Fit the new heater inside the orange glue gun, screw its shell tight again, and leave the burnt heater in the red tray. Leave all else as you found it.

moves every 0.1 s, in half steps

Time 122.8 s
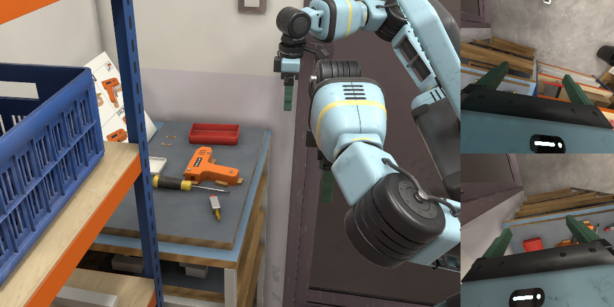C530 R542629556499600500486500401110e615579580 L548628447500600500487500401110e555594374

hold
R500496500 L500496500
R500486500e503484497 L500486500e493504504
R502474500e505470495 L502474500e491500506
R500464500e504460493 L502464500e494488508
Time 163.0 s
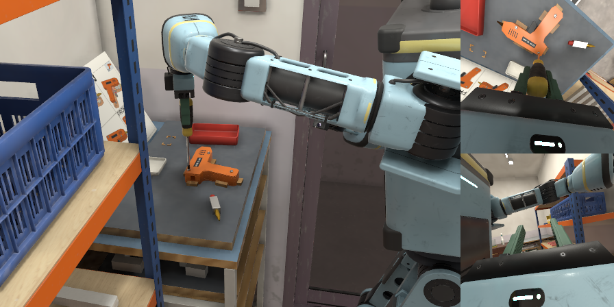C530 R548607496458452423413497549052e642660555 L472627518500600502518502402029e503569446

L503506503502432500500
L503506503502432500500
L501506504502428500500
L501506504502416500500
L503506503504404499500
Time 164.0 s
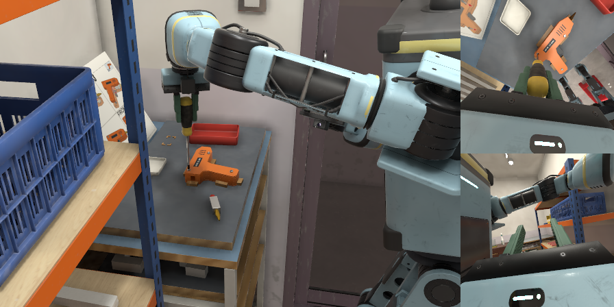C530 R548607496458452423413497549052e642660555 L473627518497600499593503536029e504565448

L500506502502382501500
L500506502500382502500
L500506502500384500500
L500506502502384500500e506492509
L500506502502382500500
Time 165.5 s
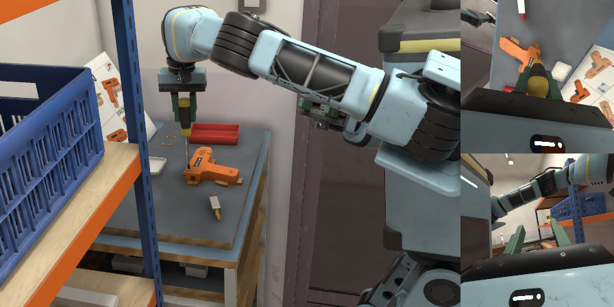C530 R548607496458452423413496549052e642660555 L472627518502600498400502503029e507560452

hold
hold
hold
L501496504500506502500
L501488504499518504500
L500488502499556502500
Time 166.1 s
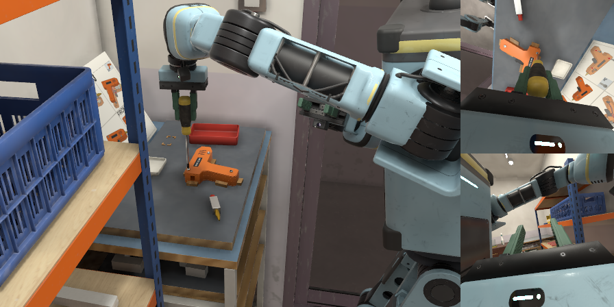C530 R548607497458452423413496549052e642660555 L473625518500600497401500515029e507559452

L500494500500594500500e499496496
L500500500500610500500
L498500500500614500500
L500500502500614498500
L500502500500612498500
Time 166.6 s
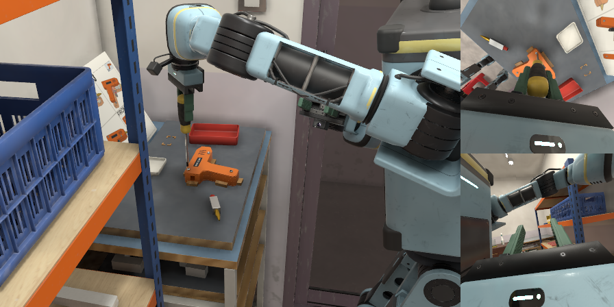C530 R548607496458452423413496549052e642660555 L473625518497600499463500593029e506560450

L500500500500612500500
L500502500500614500500
L500500502500612498500
L502500501500614498500
L502500500500614500500
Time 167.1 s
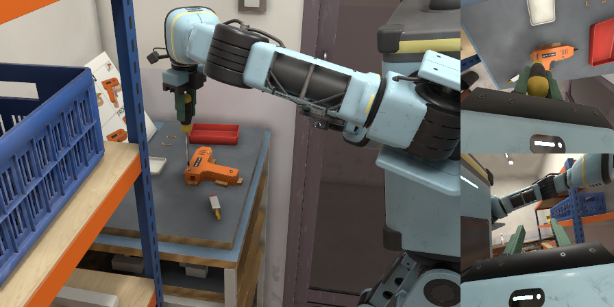C530 R548607496458452423413496549052e642660555 L473625519497600502564500577029e504563448

L500500500500614500500
L500500500500614498500
L502502500500612498500e498506499
L502502500500612498500
L500498500500614500500
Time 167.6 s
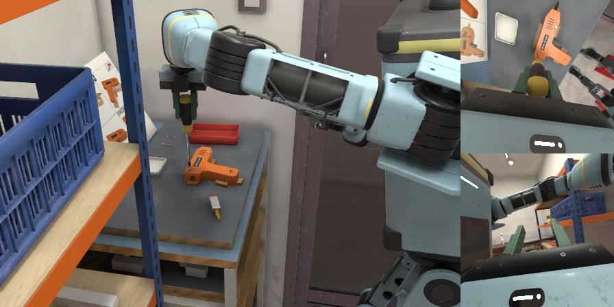C530 R548607496458452423413497549052e642660555 L473625518500600503598500480029e503565446

L500500500500614500500
L500500498500614498500
L500502500500614498500
L500500500500614498500
L500500500500614500500
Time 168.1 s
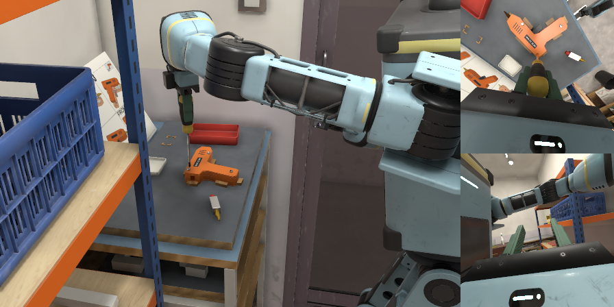C530 R548607496458452423413497549052e642660555 L473625518503600501528500404029e503569448

L500500500500606500500
L500508500500566498500
L500514500500514500500
L500510500500456500500
L500508500500408500500e498492492
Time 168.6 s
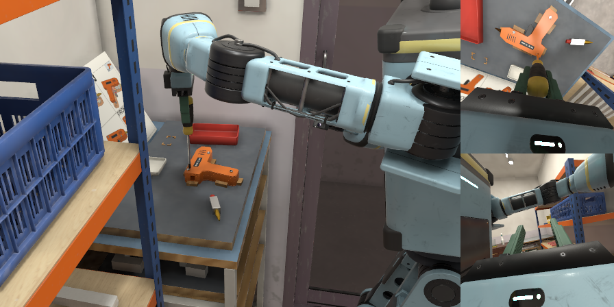C530 R548607496458452423413496549052e642660555 L473626518503600500512500401029e503570449

L500508500500386500500
L500508502500384502500
L500508502500384502500
L499508502502382501500
L499508502502382501500
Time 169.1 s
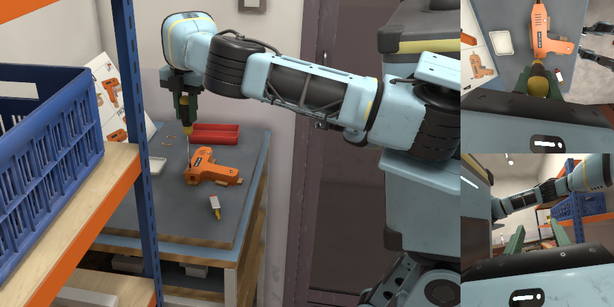C530 R548607496458452423413497549052e642660555 L473626518501600502594500465029e503567447

L499508502502382501500
L499508502502384501500
L499508502503384503500e501486498
L497508503501382504500e505484503
L497508503500384502500e505488505
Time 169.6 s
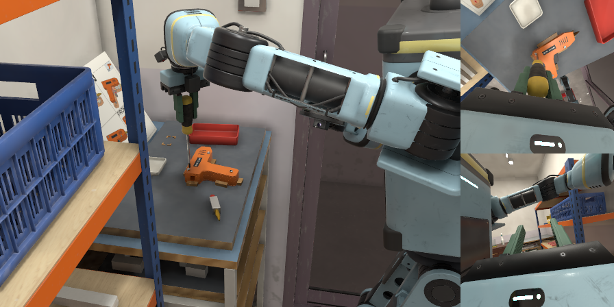C530 R548607496458452423413496549052e642660555 L473626518499600502575500567029e504564447

L496508501500382502500
L496508501501382504500
L498508500501384504500
L498508499500382502500
L498508499500382502500
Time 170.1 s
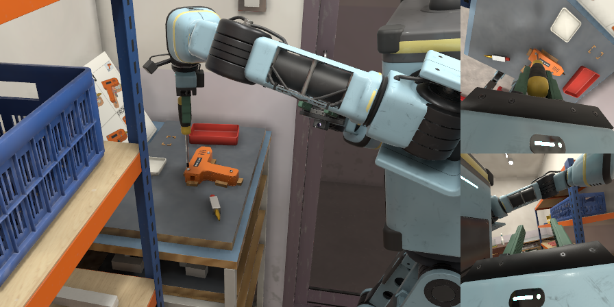C530 R548607496458452423413497549052e642660555 L473626518497600500475500597029e505562449

L500508498498382500500
L500508500498384500500
L501508498500384500500
L501508498500384500500e507490511
L501508498500390498500
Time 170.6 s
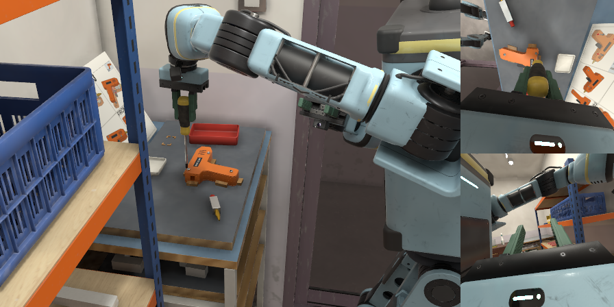C530 R548607496458452423413497549052e642660555 L472626518499600497403499524029e507559452

L504508499500432498500
L504508499500474498500
hold
hold
L502498500500504498500
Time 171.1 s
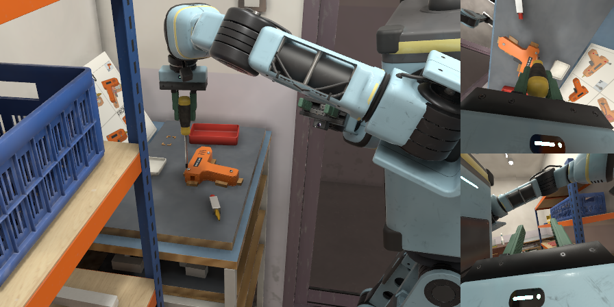C530 R548607496458452423413497549052e642660555 L472626518499600497400499504029e507558452

L500490502500516498500
L496488501500554498500
L498494500500590498500
L500500500500608500500
L500500502500612500500
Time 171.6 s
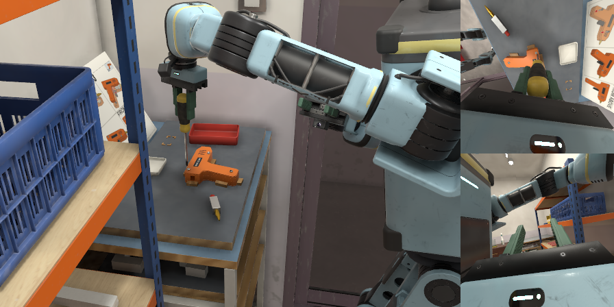C530 R548607496458452423413496549052e642660555 L472624518498600498427500568029e507559451

L500498500500610500500
L500500500500610498500
L500498502500612498500
L500498502500612500500
L500496500500612500500
